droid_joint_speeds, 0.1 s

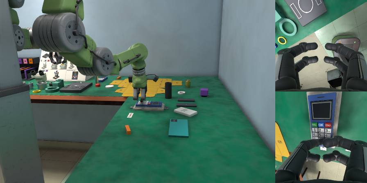R joints -8 -27 70 52 156 96 -46, 512 -112 45, 25 11 -96, -87 -41 -28, 0, tips 0 2 145, 18 11 108, -18 11 108, -18 -11 108. L joints 32 -11 86 38 61 -149 113, 446 430 201, 0 0 -100, -10 -100 0, 15, tips 18 16 131, 18 -15 131, -18 -14 130, -18 15 130. Torso joints 703. Base. Camera -392 -739 398, 78 56 -27, 58 -82 -3

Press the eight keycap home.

[-0.01, -0.18, 0.27, 0.16, -0.15, 0.31, -0.11, 1.00, 0.000, 0.000, 0.000, 0.000, 0.000, 0.000, 0.000, 0.000, 0.000, 0.000, 0.000, 0.000, 0.02, -0.04, 0.04, 0.02, 0.02, -0.01, -0.01, 0.88, 0.000, 0.000, 0.000, 0.000, 0.000, 0.000, 0.000, 0.000, 0.000, 0.000, 0.000, 0.000, -0.001, 0.000, 0.000, 0.00]
